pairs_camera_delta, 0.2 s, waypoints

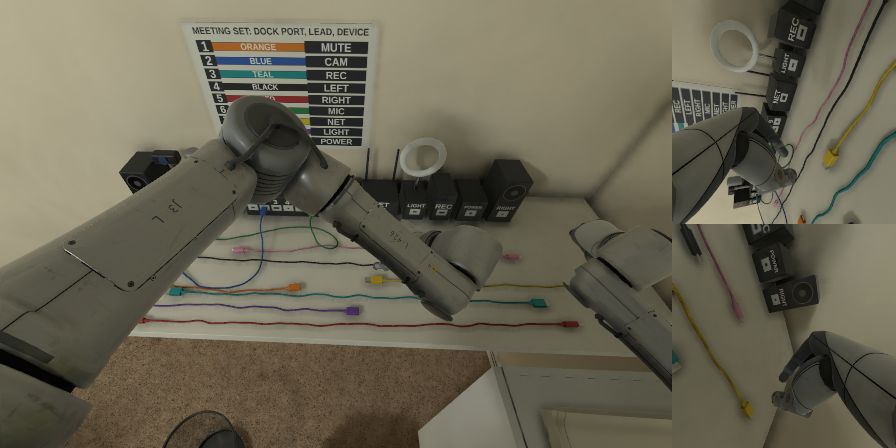R 567 77 654, 63 49 60, -8 -73 68, 7, tips 16 34 134, 17 67 136, 7 47 80, -11 43 71. L 96 75 665, -64 48 60, -8 73 -68, 10, tips 15 -32 134, 16 -69 135, 7 -47 80, -11 -43 71. Base. Head 0 47. Camera 631, 0 -68 -73

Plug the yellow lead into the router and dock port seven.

R: position x=+44 y=+17 z=+4 rotation rx=+0.0 ry=+3.7 rz=+3.4 grip=+1 thumb thumb_x=+0 thumb_y=+0 thumb_z=+0 index index_x=+0 index_y=+0 index_z=+0 middle middle_x=+0 middle_y=+0 middle_z=+0 ring ring_x=+0 ring_y=+1 ring_z=+0 | L: position x=+14 y=+18 z=+13 rotation rx=-0.1 ry=-1.3 rz=-1.4 grip=+1 thumb thumb_x=+0 thumb_y=+0 thumb_z=+0 index index_x=+0 index_y=+1 index_z=+0 middle middle_x=+0 middle_y=+0 middle_z=+0 ring ring_x=+0 ring_y=+0 ring_z=+0 | base forward=+0 left=+0 turn_left=+0.0 | head pan=-0.1 tilt=+0.0
